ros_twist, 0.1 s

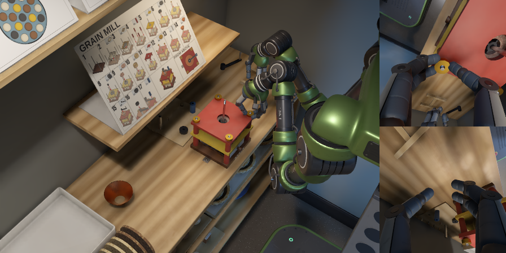R 534 -263 140, 8 15 -98, -87 49 0, 29, tips 0 -24 145, 12 23 146, -12 23 146. L 435 -82 166, 5 1 -100, 91 42 5, 15, tips 0 18 143, 12 -13 146, -12 -16 145. Base. Camera -57 991 1427, 38 -53 -76, -81 -59 1

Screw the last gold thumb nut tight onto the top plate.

right_twist: {linear: {x: 0.000, y: 0.000, z: 0.000}, angular: {x: 0.00, y: 0.00, z: 0.00}}
right_gripper: {position: 0.029}
right_thumb: {thumb_x: 0.000, thumb_y: 0.000, thumb_z: 0.000}
right_index: {index_x: 0.000, index_y: 0.000, index_z: 0.000}
right_middle: {middle_x: 0.000, middle_y: 0.000, middle_z: 0.000}
left_twist: {linear: {x: 0.005, y: 0.006, z: -0.004}, angular: {x: 0.05, y: -0.03, z: -0.68}}
left_gripper: {position: 0.000}
left_thumb: {thumb_x: 0.000, thumb_y: 0.000, thumb_z: 0.000}
left_index: {index_x: 0.000, index_y: 0.000, index_z: 0.000}
left_middle: {middle_x: 0.000, middle_y: 0.000, middle_z: 0.000}
cmd_vel: {linear: {x: 0.000, y: 0.000}, angular: {z: 0.00}}
